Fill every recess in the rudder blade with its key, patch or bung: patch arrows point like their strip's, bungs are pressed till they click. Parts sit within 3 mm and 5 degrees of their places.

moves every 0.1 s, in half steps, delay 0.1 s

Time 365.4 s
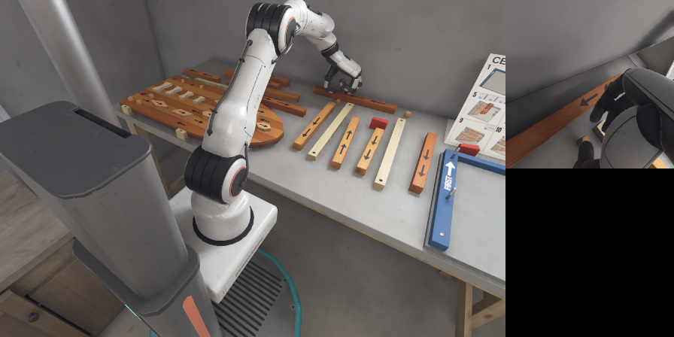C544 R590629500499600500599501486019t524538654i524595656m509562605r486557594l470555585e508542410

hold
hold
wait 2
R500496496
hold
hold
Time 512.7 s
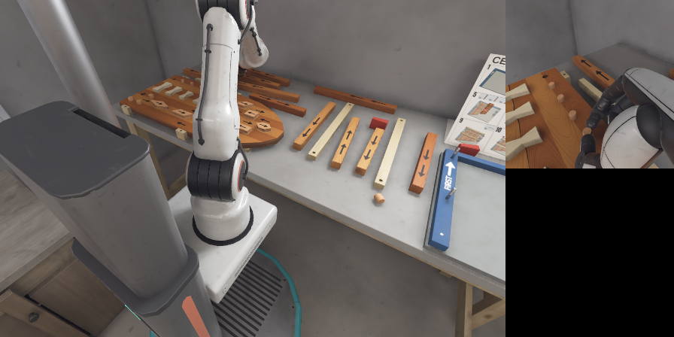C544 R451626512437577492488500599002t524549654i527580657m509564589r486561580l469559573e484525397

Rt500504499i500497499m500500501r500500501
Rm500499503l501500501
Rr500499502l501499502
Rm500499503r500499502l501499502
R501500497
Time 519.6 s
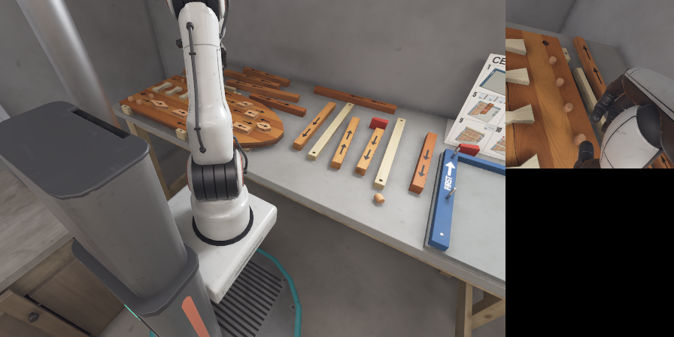C544 R451621512500600500480500598019t524538655i524595657m508561605r486557594l470556584e473519384

hold
hold
R502506499t501505500i501495500
R502514499
R501522497i500495500
R501524497t500502500i500495500
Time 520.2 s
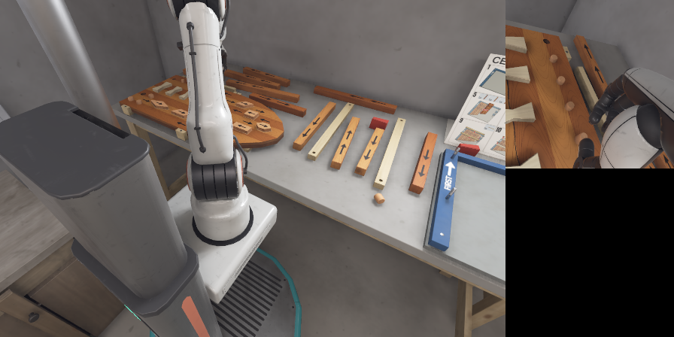C544 R451622512500600500480500598013t524542655i525592657m508561605r486557594l470556584e473519385

R501522497i501495500
R501514497t500502500i501494500
Rt500503500i501494500
Rt500504500i500494500
Rt500504500i500494500
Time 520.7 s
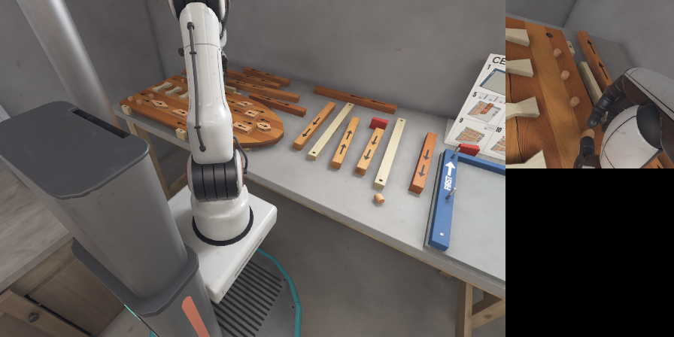C544 R451627512500600500480500598005t525546655i526584657m508561605r486557594l470556584e473520386

Rt500504500i500494500
Rt500504499i501494499
Rt500501499i501497498m500501500
Rt500504497i501495496m500501497r500500497l500500497
Rt501508496i501492495m500500495r500500496l501500496
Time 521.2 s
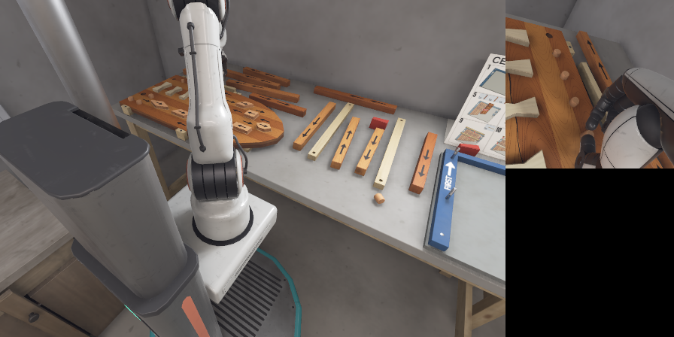C544 R451627512500600500480500598001t524548655i526579657m509562605r486557594l470556584e473520386

Rt501506497i501494497r500500496
R502490499t501504498i501497498m500500495r500500496l501501496
R502478499m500500496r500500496
R499466498i500497498m500500496r500500496l500501497
R496464500m500500496r499501496l500501497
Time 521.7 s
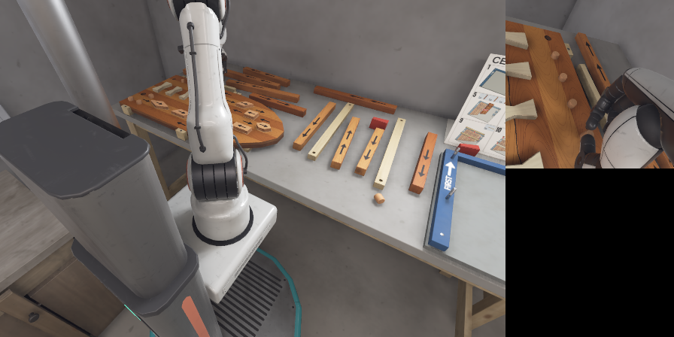C544 R451624512500600500480500598001t525549655i527579657m509562597r486557587l470557578e473519385

R479476511m500500496r499501496l500501497
R460488526m500501496l500501497
R436498541r500502498l500501498
R421498551m500501498
R412498556i501496498r500502498
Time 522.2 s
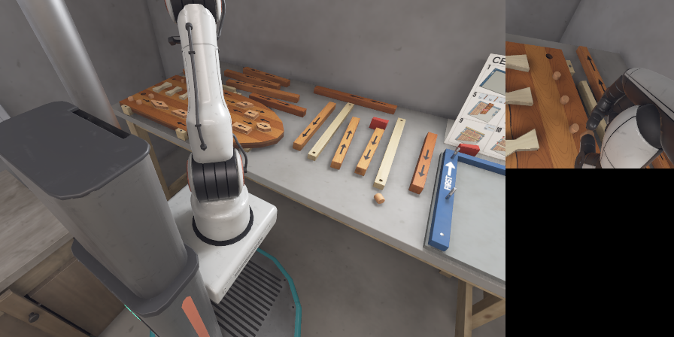C544 R440620519500600499480501598001t525549655i526579657m509563591r486559582l469559574e471521390

R411496557t501505498i501495498m500501498r499502498l500501499
R409496558t501506497i501494497
R409498558t501507497
R410498555i501493496r500501499
R415500552t501509496i502492496
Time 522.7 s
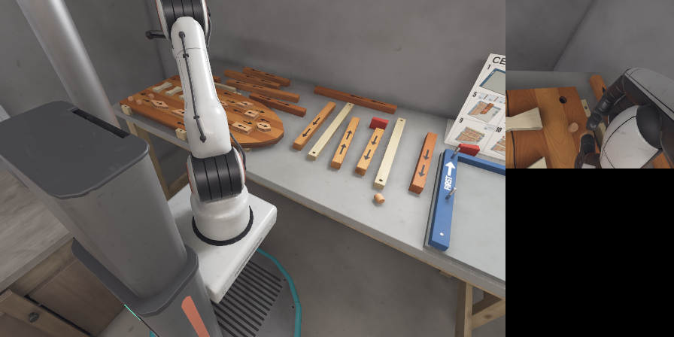C544 R416621536501600499480501598002t525549655i526579657m509564589r485561580l469560573e460533406

R428508546
R444518536t501510496i502491496
R468516520
R488510508
hold
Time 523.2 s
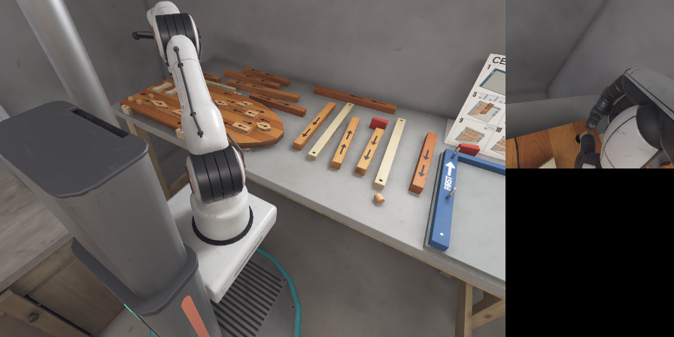C544 R401624546501600499480501598002t525549655i527579657m509564589r486561580l469560573e451548418

Rt501507497i501493496l501500499
Rt501504498i500495498
Rl501500500
R502498499
R502502499m500500501r500500501l500499501
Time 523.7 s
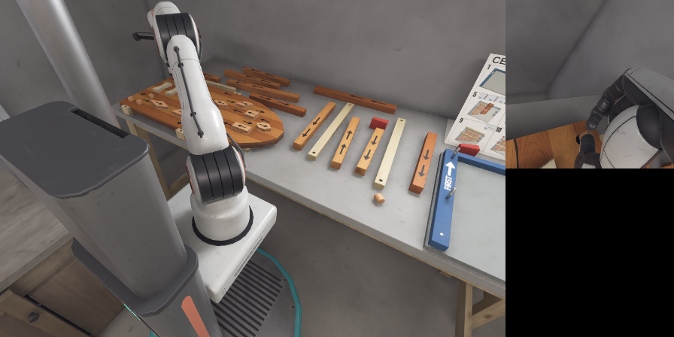C544 R401625546500600500480500598002t525549655i526579658m509564589r486561579l469560572e451548418

R502506499
R502508499
R502508499
R502506499
R501504497
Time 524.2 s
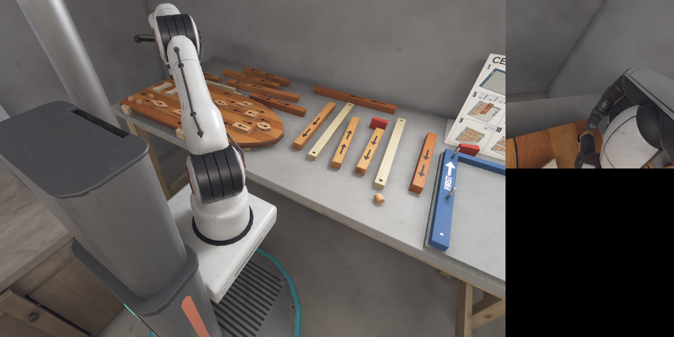C544 R401627546500600500480500598002t525549655i526579658m509564590r486561580l468559573e451549419

R501502497
R501502497
R501504497
R501506497t500506498l501500500
Rt500507498i501494497
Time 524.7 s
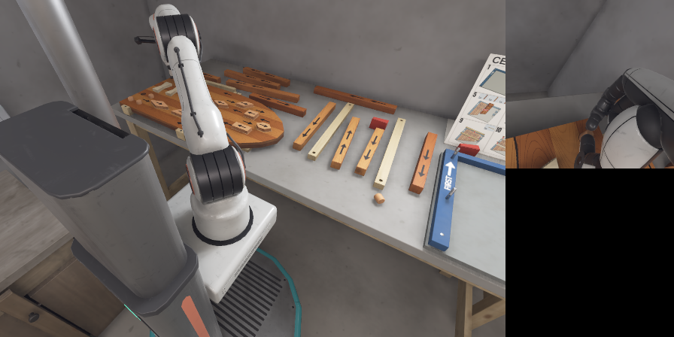C544 R401628546500600500480500598002t525548655i526579658m509564590r486561580l468559573e451549419

Ri501493496m500500499r500500499
Rt501508497i502492496
Rt501510496
Rt501513495i502489494
R501504497t502519491i503482490m500500501r500500501l501500501
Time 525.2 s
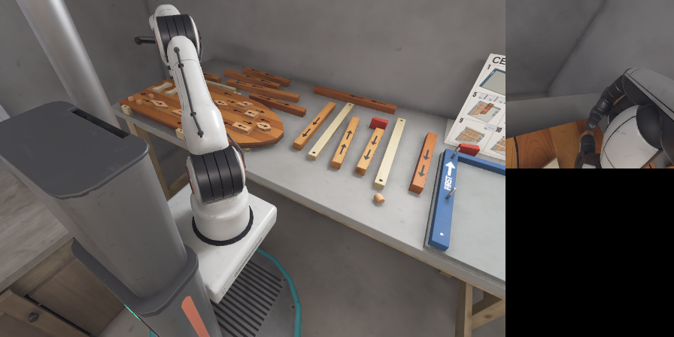C544 R401628546500600500480500598002t525549655i527579658m509564589r486561580l469559573e451549419

R501506494t503523488i504478486l501500500
R501508494t504524488r499500499
R501512494m500500499
R501516494
R501518494
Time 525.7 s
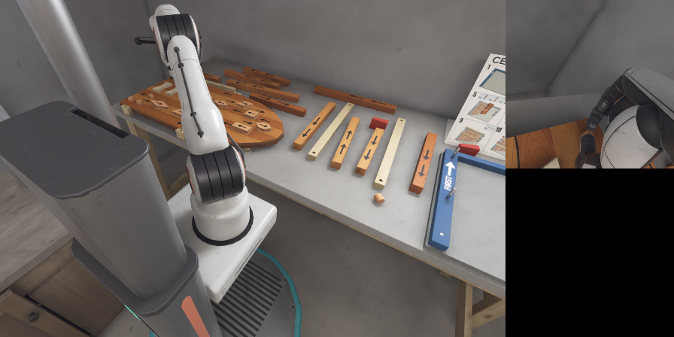C544 R401628546500600501480499598001t524549655i526579658m509564590r485561580l469559573e451549419

R501520494
R501522494
R501524494
R501528494
R501530494
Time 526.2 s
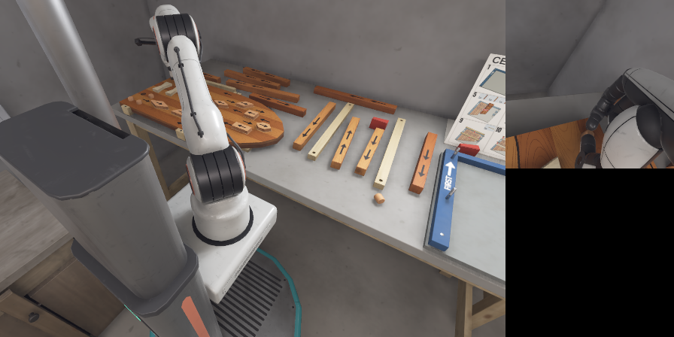C544 R401629546500600501480499598002t524549654i526579657m509564589r485561580l469559573e451549419

R503532493
hold
hold
R501518494
R501510494
R502504496
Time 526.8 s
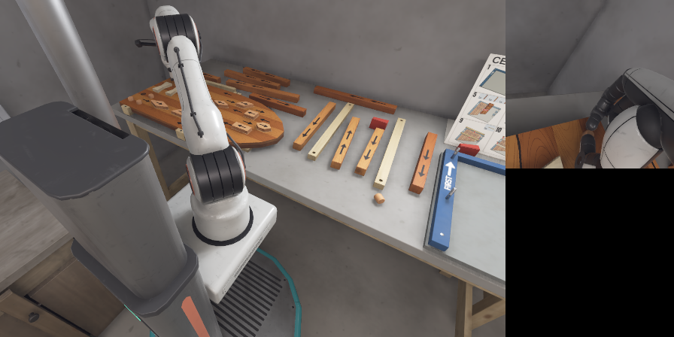C544 R401630546500600501480499598002t525549655i526579657m509564589r485561580l469559573e451549419

R501498497
hold
hold
R502496499t502517492i503484491r500501499l500501500
Rt501506497i501494497r500500499l500501500
Rt500499500i500501500r500499500l500499500
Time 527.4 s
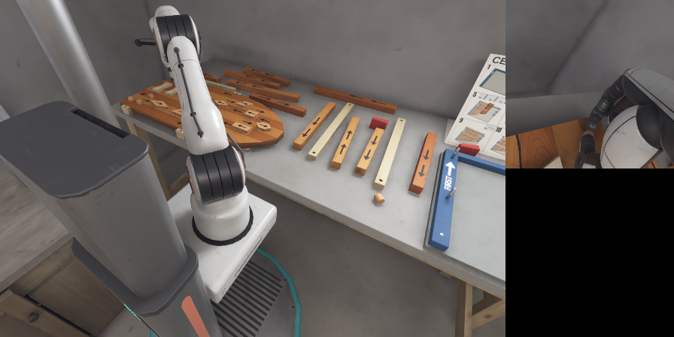C544 R401630546500600500480500598001t524549655i526579657m509564589r485561580l469559572e450549419

R501496497500500500500t500498500l501499500
Rt500498500i500503500
R501496497t500497500i500503500r500501500
R502490496t500495500i499508500m500499504r500499502l501499502
R505480492t499491500i498512499m500498509l501498507
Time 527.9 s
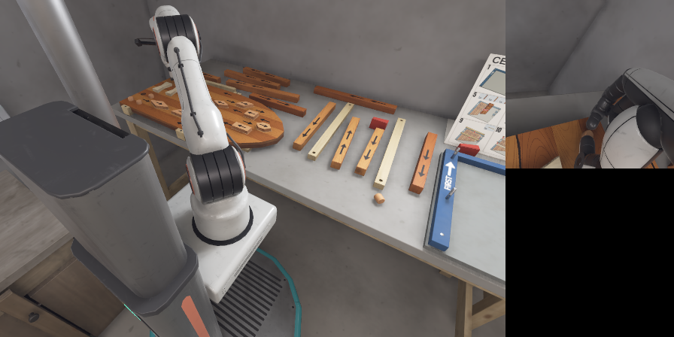C544 R401630546500600500480500598005t525546655i526581657m509564589r486560580l469559572e450549419

R517456482500502500500t499490501i498512499m500497511r500498508l500499506
R533436470500504500500t500495499m500500509r500499506l501499504
R557436456501510497500t500499499m500501507l501500502
R576452444500516496500t500501499r500500503l501500502
R584468439498520494500m500500503r500500503l500500502
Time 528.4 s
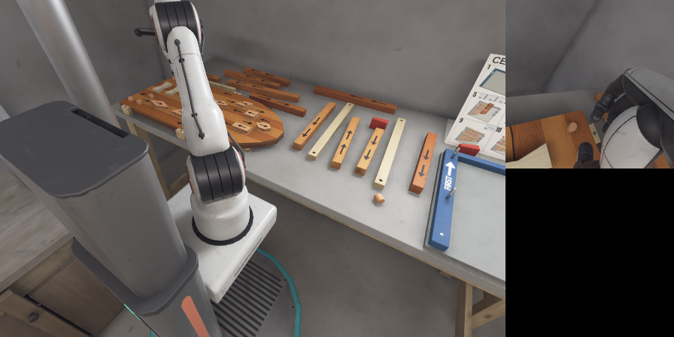C544 R408618540501600501484499599021t524537655i524595656m509562602r486558588l469556579e455539412

R590480437497520492500r500500503l500500502
R592488436497522492500r500500503l500500502
R590492437497522492500r500500503l501500502
R590494437498522489500
R592496439498522489500r500499502l501499501
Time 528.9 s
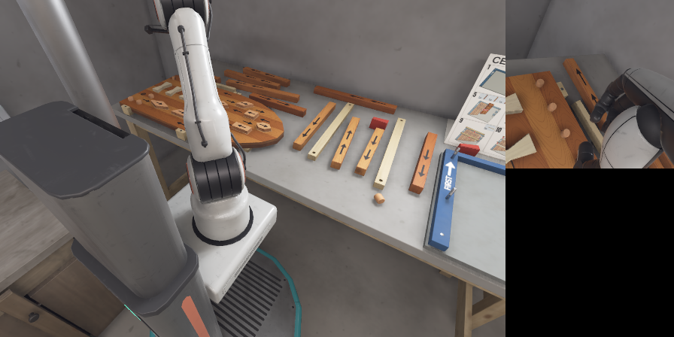C544 R432613524505600501504499600020t524537654i524596657m509562605r486558592l469556583e464524394

R592496439496522490500r500499501l500499501
R593496438495522489500
R592498436495524489500
R590498437494524490500
R592498439494522490500
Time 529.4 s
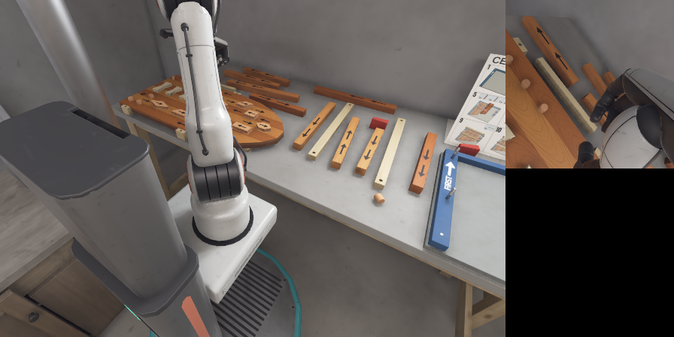C544 R455612509511599498522499598020t524537654i524596657m509562605r486557594l469555584e470517378

R594498440495522489500
R593500438495524489500
R593500438494524490500
R592500439494522490500
R593498438494522490500
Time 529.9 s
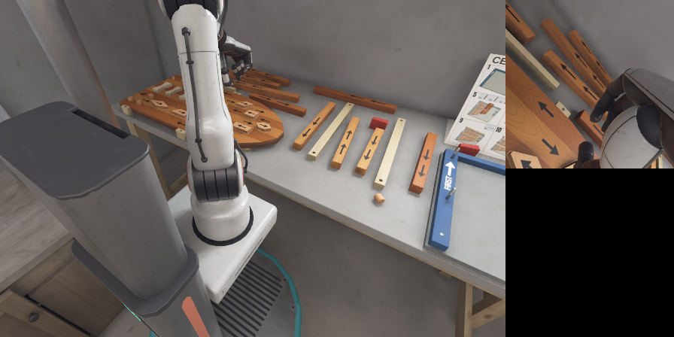C544 R483611490518598491545500589020t524537654i524596657m509562605r486557594l469555584e475514366

R592500439494522490500
R590500437491522489500
R591502435491522489500
R588502434491522489500
R588502430491522489500
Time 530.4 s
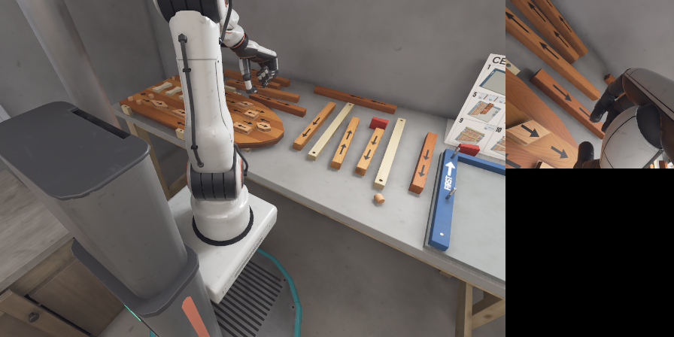C544 R507611473522596482562500579020t524537654i524596657m509562605r486557594l469555584e477513357

R585502429491520489500
R582502428491520489500
R581504427491520489500
R580504425489520490500
R581504422488520489500
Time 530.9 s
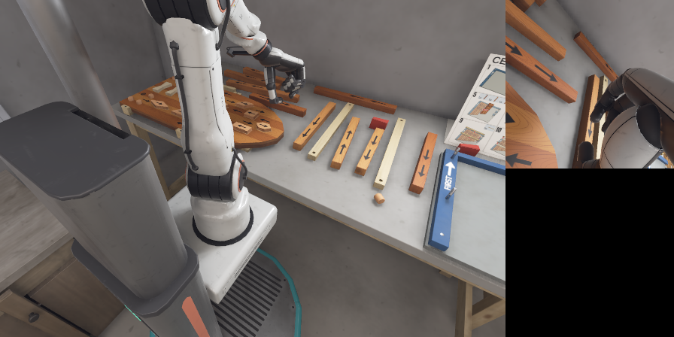C544 R530612452525593471576500565020t524537654i524596657m509562605r486557594l469555584e476513350

R579506423486520490500
R578506422487520491500
R577506420487520491500
R573506420487518491500
R570508417486518490500
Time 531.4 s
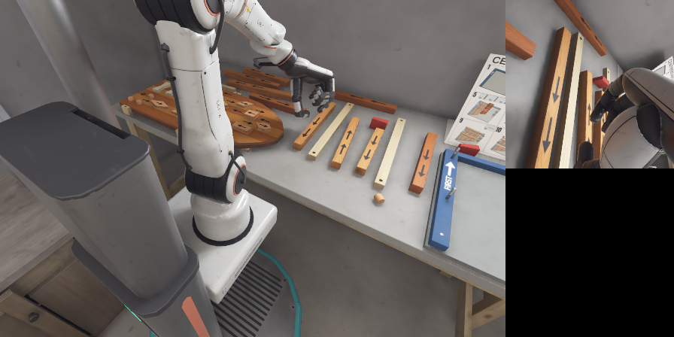C544 R549613433523588459586501551020t524537654i524596657m509562605r486557594l469555584e475513349

R568512414487516491500
R563514410487516491500
R557516407486516493500
R550520404486516493500
R545524403486514493500
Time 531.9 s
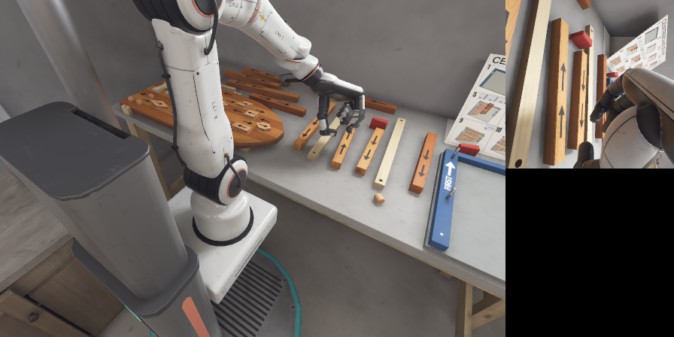C544 R567616408520582446593501536020t524537654i524596657m509562605r486557594l469555584e474513349

R540526403487512494500
R536528401487512494500
R534530397487512494500
R529530401487512494500
R526528407488510496500
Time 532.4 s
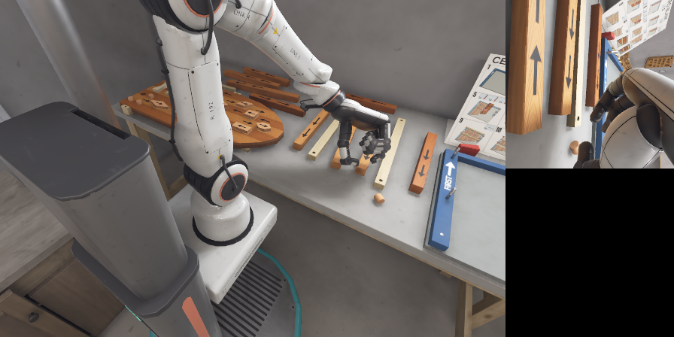C544 R579623378514574434597501522020t524537654i524596657m509562605r486557594l469555584e475513351

R521524418488508496500
R513518442491506496500
R507510470
hold
R501500497
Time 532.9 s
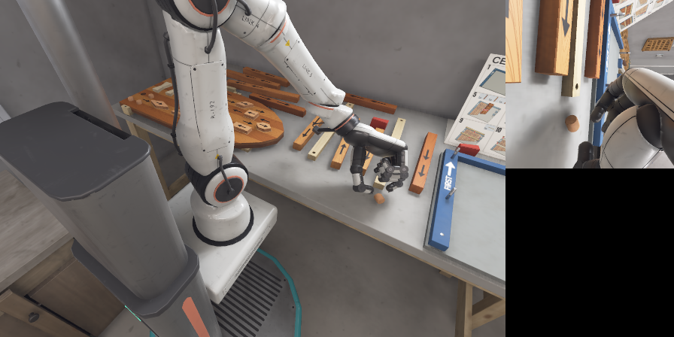C544 R583629359511569428599501515020t524537654i524596657m509562605r486557594l469555584e478513354

hold
hold
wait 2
R499500503
hold
hold
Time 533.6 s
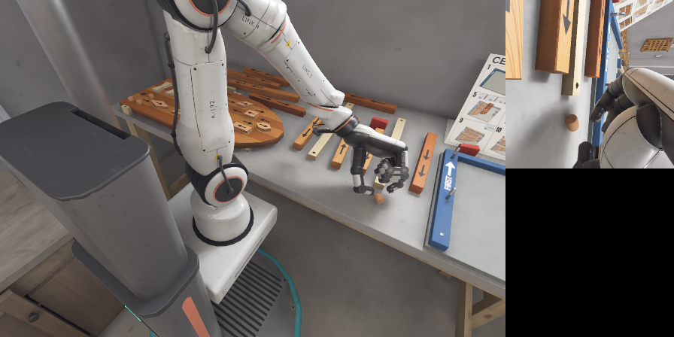C544 R583629359511568428599500516020t524537654i524596657m509562605r486557594l469555584e479513354

hold
R501502502
R504504502
R508506505
R508506505
R508506505
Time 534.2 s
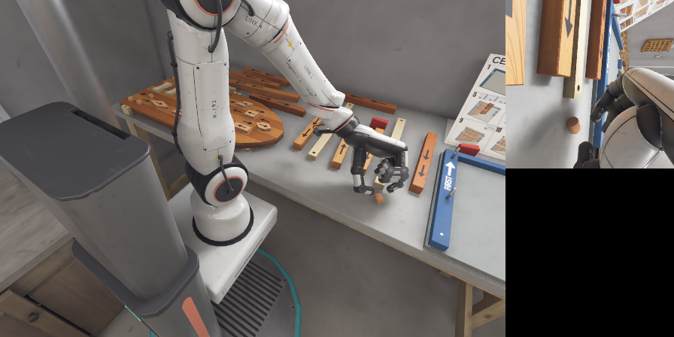C544 R584630360511568428599500516020t524537654i524596657m509562605r486557594l469555584e480513355

R506506506
R505506504
R504506502
R502508499
R500510500
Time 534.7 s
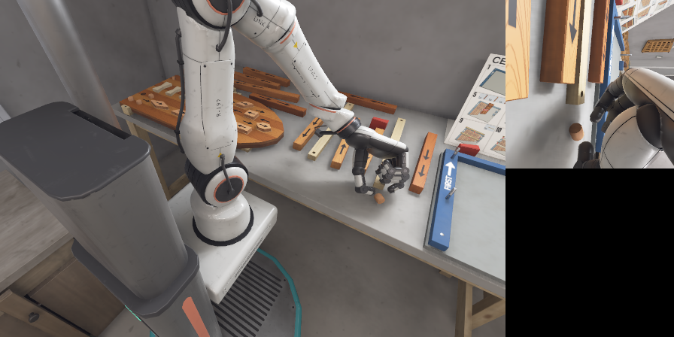C544 R586632361511568428599500516020t524537654i524596657m509562605r486557594l469555584e483513357

R500510500
R500510500
R499510498
R499508498
R500508500
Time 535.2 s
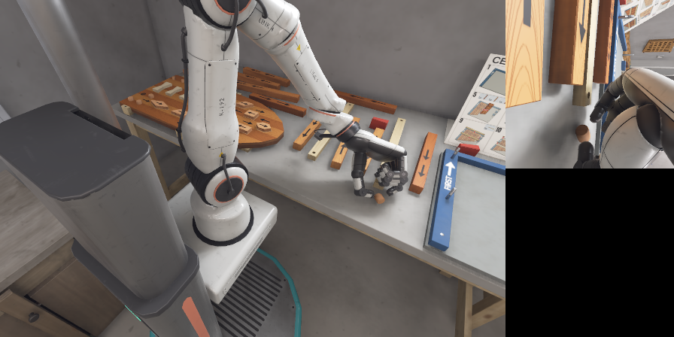C544 R586635361511568428599500515020t524537654i524596657m509562605r486557594l469555584e486514358

R498506501
R498504501
R499504498
R499504498
R500502500
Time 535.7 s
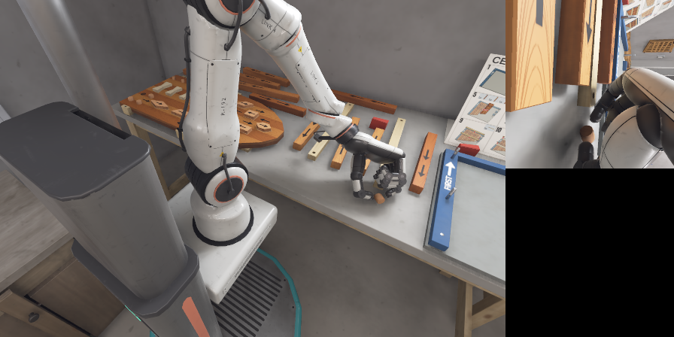C544 R586637361511568428599500516020t524537654i524596657m509562605r486557594l469555584e487514359

R500502500
hold
hold
Ri500499500
Rt501505500i501495500
hold
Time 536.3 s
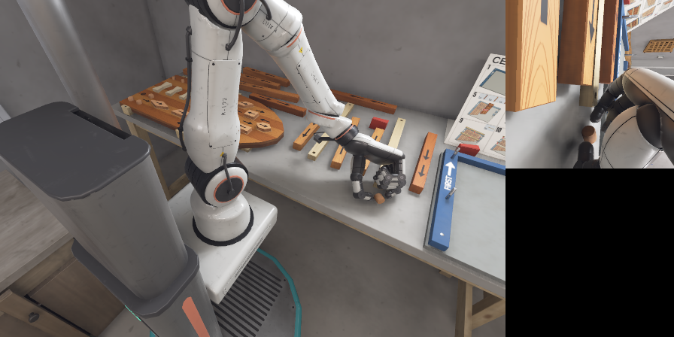C544 R586637361511568428599500516020t524538654i524595657m509562605r486557594l469555584e487514360

Ri500495500
Rt500502500i500495500
Ri501495500
Rt500502500i501495500
Rt500503500i501495500
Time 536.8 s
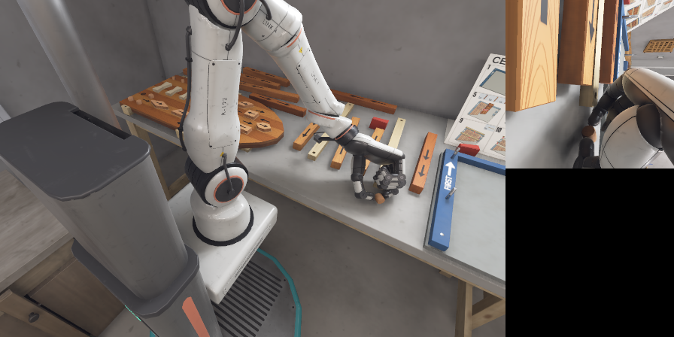C544 R586637361511568428599500516010t525543655i525587657m509562605r486557594l469555584e487514360

Rt500504500i500495500
Rt500499500i500499500
Rt500502499i500497498m500500499r500500499l501500499
Rt501504498i501495497m500500496r500500496l501501496
Rt501507497i501494496m500500495
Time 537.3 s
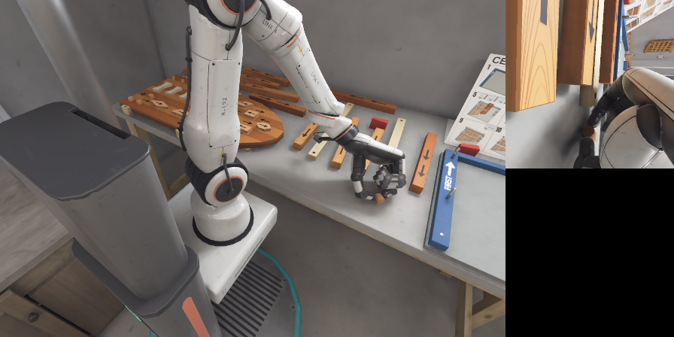C544 R586637361511568428599500516007t525544655i525584657m509562605r486557593l470555584e487514360

Ri501495497m500500495r500500496l501501496
Rt500507498i501494498m500500495r500500496l501501497
Rm500500496r500500496l501501497
Rm500500496r500501496l500501497
Rm500500496r500501496l500501497
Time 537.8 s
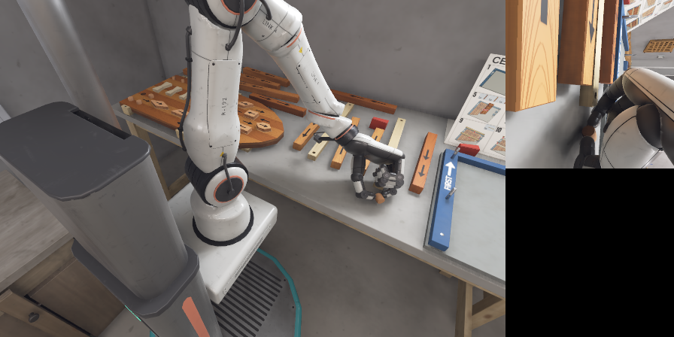C544 R586637361511568428599500516006t524545654i526583656m509562596r486557586l470557577e487514360

R500496500m500500496r500501496l500501497
R500490500m500500496r500501496l500501497
R498474501
R498454504503500501500m500502498r499502498l500501498
R488444522507498500500
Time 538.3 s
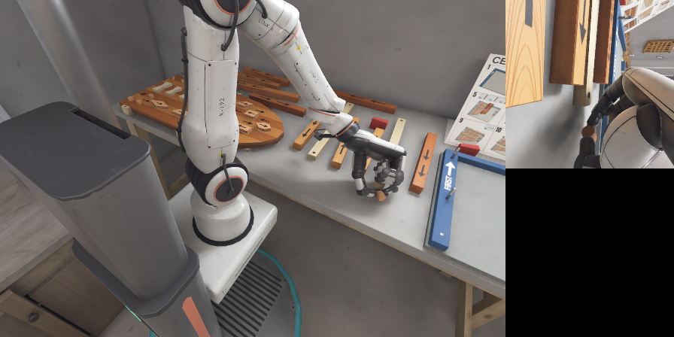C544 R586633361511568428599500516006t524545654i526583657m509562591r486558581l469559573e485514358

R472448549511492502500
R460462568514486503500m500501499r500502499
R455474578515482505500
R454484580514482507500
R451488583516480506500
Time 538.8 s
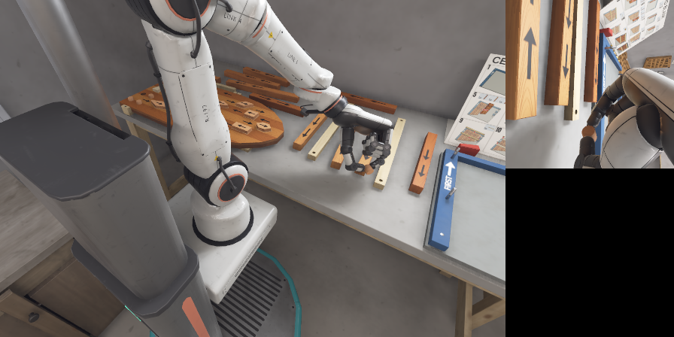C544 R579623375517575436597499525007t524545654i526583657m509564589r486561580l469560572e472513348

R450490582517480508500
R448490578517482508500
R448490578518482510500
R448492578518482513500
R449492580518482513500
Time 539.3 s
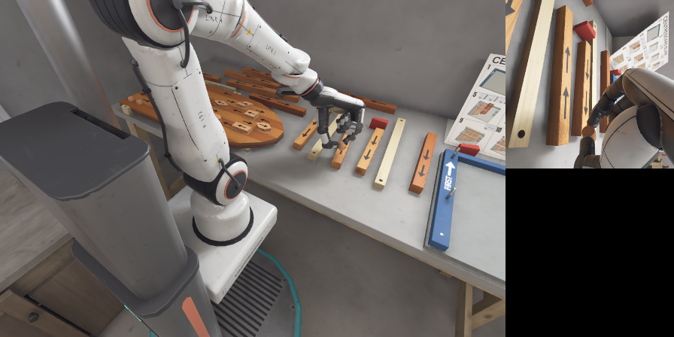C544 R564620401524585453590499544007t524545654i526583657m509564589r486561579l469560572e466515339

R448494578516482511500
R447494577518484513500
R445494578519484514500
R444494576519482514500
R443494574517480515500
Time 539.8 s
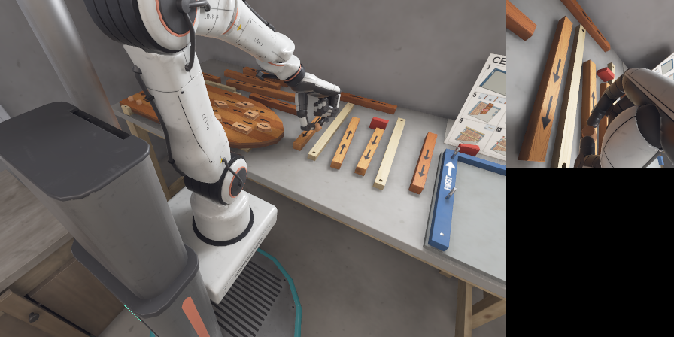C544 R549619423522593470581500558007t524545654i526583657m509564589r486561579l469560572e467515335

R442496573517480515500
R439498572518480517500
R437498571518480517500
R437498569516478518500
R434500568517478520500
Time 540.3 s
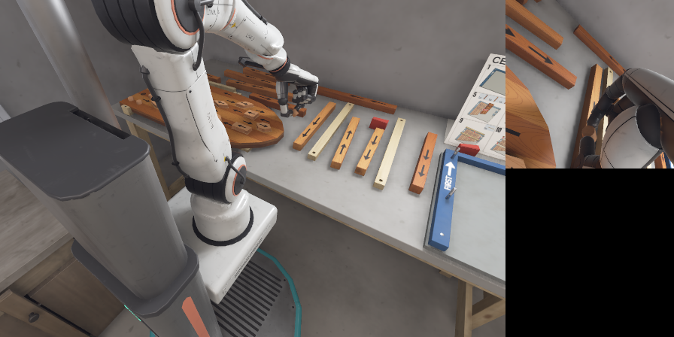C544 R532618444514598487569500573007t524545654i526583657m509564589r486561579l469560572e470515335

R435500565518478521500
R433498566517476523500
R435498565515474524500
R434500564515476524500
R436500563515476524500
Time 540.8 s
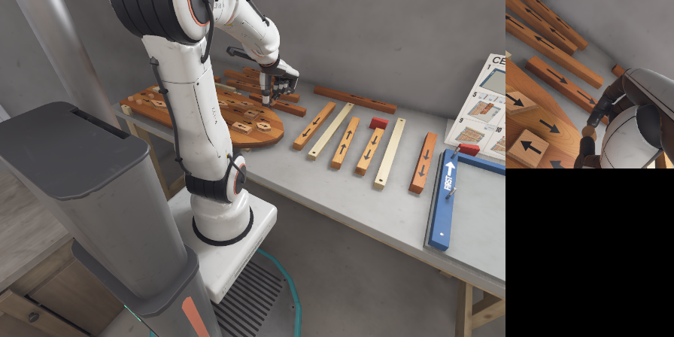C544 R514618463497600501550501586007t524545654i526583657m509564589r486561579l469560572e472514340

R435500561513476525500
R433500562513476527500
R432500560511476529500
R430498561511476529500
R428498558510476527500
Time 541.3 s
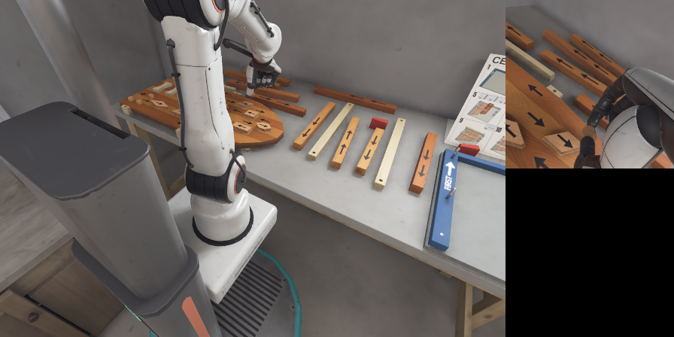C544 R496618479477597506531501595007t524545654i526583657m509564589r486561579l469560572e476513352

R425500557507476526500
R425500557506478527500
R425502557505480526500
R426504555505480523500
R425506553503480524500
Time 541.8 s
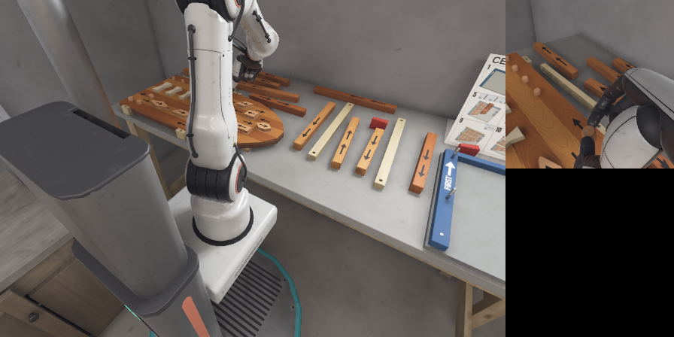C544 R472617497454589502507501600007t524545654i526583657m509564589r486561579l469560572e481515370

R425508553502480525500
R425514553501482523500t502507497
R436524545500486519500
R455536529501490513500
R474536514501496509500
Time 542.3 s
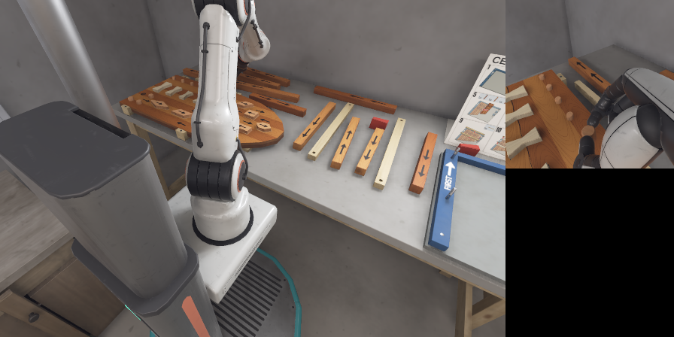C544 R453621510440579492489501599007t525546654i526583657m509564589r486561579l469560572e484522391

R489526505502500506500
R497512499
hold
hold
hold
